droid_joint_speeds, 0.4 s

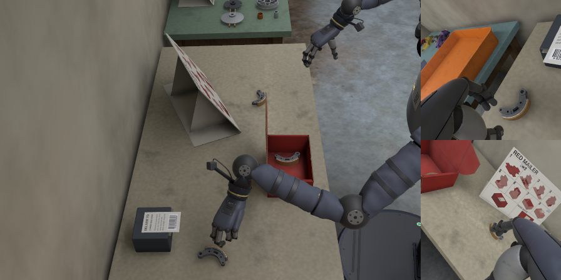R joints 37 95 -43 128 85 -46 7, 420 -329 203, 0 0 -100, 87 50 0, 96, tips 15 -12 123, 24 106 124, 6 106 125, -10 40 67, -21 39 59. L joints 41 29 -16 75 -2 -99 70, 620 445 99, 0 -1 -100, -31 -95 1, 33, tips 15 -23 124, 24 -71 125, 6 -71 125, -10 -41 66, -22 -39 60. Torso joints 698. Base. Camera 385 1219 1251, 22 -69 -69, -97 -25 -7

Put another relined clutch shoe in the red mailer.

[0.00, -0.01, 0.00, -0.01, 0.00, 0.00, 0.00, 0.00, 0.000, 0.000, 0.000, 0.000, 0.000, 0.000, 0.000, 0.000, 0.000, 0.000, 0.000, 0.000, 0.000, 0.000, 0.000, 0.04, -0.02, -0.01, -0.08, -0.03, 0.02, 0.04, 0.63, 0.000, 0.005, 0.000, 0.000, -0.005, 0.000, 0.000, -0.005, 0.000, 0.000, 0.000, 0.000, 0.000, 0.000, 0.000, 0.000, 0.000, 0.000, 0.000]
